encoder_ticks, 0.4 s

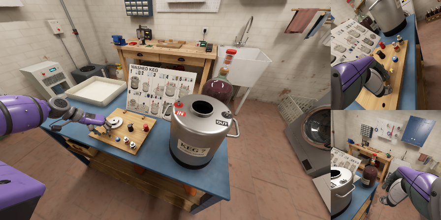R joints 117 95 -58 122 -78 64 -151, 435 -314 392, 17 32 -93, 97 10 21, 20, tips 15 29 125, 24 64 125, 6 64 125, -10 40 66. L joints 61 88 -62 85 134 -46 -82, 405 454 35, 0 0 -100, -61 79 0, 21, tips 15 -28 124, 24 -64 125, 7 -65 125, -10 -40 66. Torso joints 396. Base. Head 18 43. Camera 177 26 522, 70 23 -68, 32 -95 0
3384,3134,1391,3431,1156,2776,324,20,15,29,125,24,64,125,6,64,125,-10,40,66,2741,3045,1345,3020,3569,1528,1113,21,15,-28,124,24,-64,125,7,-65,125,-10,-40,66,396,0,0,2048,2258,2532

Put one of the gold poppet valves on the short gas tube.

3384,3134,1391,3431,1156,2776,324,20,15,29,125,23,65,125,6,64,125,-10,40,66,2741,3045,1345,3020,3569,1529,1113,11,15,-33,124,24,-59,125,7,-60,125,-10,-40,65,396,0,0,2048,2258,2532
